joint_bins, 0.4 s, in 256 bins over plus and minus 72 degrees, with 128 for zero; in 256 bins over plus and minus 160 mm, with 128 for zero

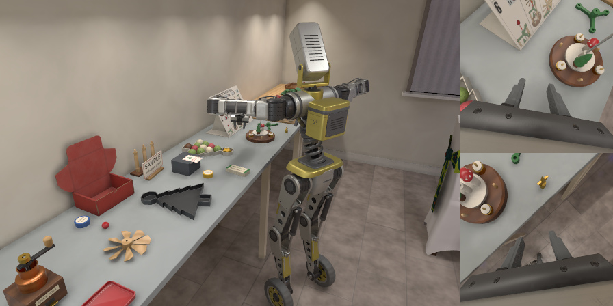R joints 95 79 -111 134 -120 66 62, 378 -292 121, 37 0 -93, -1 -100 0, 50. L joints 87 37 -101 101 -117 49 36, 534 73 127, 47 -32 -82, -61 -79 -4, 44. Torso joints 476. Base. Camera -970 1142 774, 76 -50 -41, -55 -83 -1

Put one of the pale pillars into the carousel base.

128 128 128 128 128 128 128 116 130 154 126 141 111 135 155 102 128 128 128 128
